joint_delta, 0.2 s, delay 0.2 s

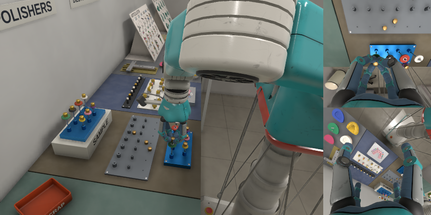R joints 113 73 -75 115 123 -97 -21, 354 -223 1182, 0 0 -100, 0 100 0, 126, tips 0 -73 123, 72 0 123, 0 72 123, -72 0 123. L joints 104 63 -109 125 -84 61 37, 369 219 943, 0 0 -100, 78 -63 0, 9, tips 0 7 123, 11 0 123, 0 -15 123, -9 0 123. Torso joints 453. Camera 293 676 1341, 20 -81 -55, -96 -26 4

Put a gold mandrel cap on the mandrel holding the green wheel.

L490493496501485492510491t500498499i495499498m501506498r504499499
